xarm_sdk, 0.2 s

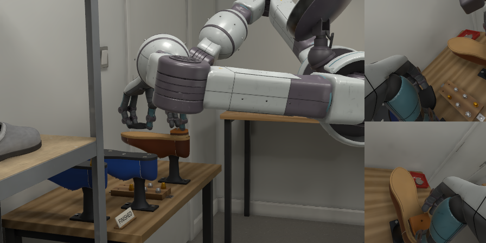R 605 -341 215, 1 0 -100, 52 -86 0, 46, tips 21 25 153, 30 90 154, 6 94 154. L 698 -105 261, 0 0 -100, -83 56 0, 48, tips 21 -23 153, 31 -91 155, 7 -92 154. Base. Camera 411 1650 567, 9 -98 -17, -100 -9 -1
right.set_servo_cartesian([604.7, -341.1, 215.2, 179.9, -0.5, 31.1])
right.set_gripper_position(331)
right.move_thumb(21.2, 25.0, 153.0)
right.move_index(30.1, 89.6, 154.3)
right.move_middle(5.5, 94.0, 154.4)
left.set_servo_cartesian([698.4, -104.8, 260.7, -180.0, -0.3, -123.9])
left.set_gripper_position(343)
left.move_thumb(20.7, -23.3, 153.2)
left.move_index(30.7, -91.1, 154.6)
left.move_middle(7.0, -92.4, 154.5)
base.move(0.0, 0.0, 0.0)

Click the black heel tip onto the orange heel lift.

right.set_servo_cartesian([604.8, -341.1, 224.2, 179.9, -0.5, 31.1])
right.set_gripper_position(503)
right.move_thumb(21.8, 12.3, 153.0)
right.move_index(29.9, 103.6, 154.0)
right.move_middle(6.2, 103.0, 154.3)
left.set_servo_cartesian([698.7, -105.0, 260.7, -180.0, -0.3, -123.9])
left.set_gripper_position(236)
left.move_thumb(25.9, -77.2, 132.3)
left.move_index(29.0, -54.8, 142.5)
left.move_middle(6.3, -71.4, 147.9)
base.move(0.0, 0.1, 0.0)
